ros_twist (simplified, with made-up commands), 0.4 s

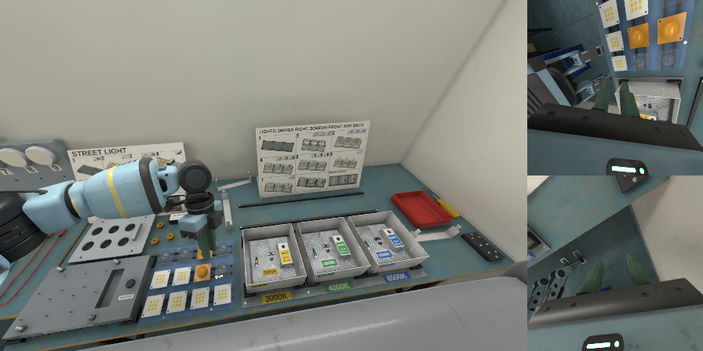R 168 -759 128, 0 3 -100, -27 -96 -3, 41. L 346 102 177, -43 -2 -90, 81 -44 -38, 18. Base. Head -8 42. Camera 112 -12 638, 74 -10 -67, -14 -99 0

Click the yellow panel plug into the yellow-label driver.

right_twist: {linear: {x: 0.000, y: 0.000, z: 0.000}, angular: {x: 0.00, y: 0.00, z: 0.00}}
right_gripper: {position: 0.041}
left_twist: {linear: {x: 0.019, y: -0.115, z: -0.043}, angular: {x: -0.46, y: 0.21, z: -0.88}}
left_gripper: {position: 0.018}
cmd_vel: {linear: {x: 0.000, y: 0.000}, angular: {z: 0.000}}
head: {pan: 0.00, tilt: 0.00}
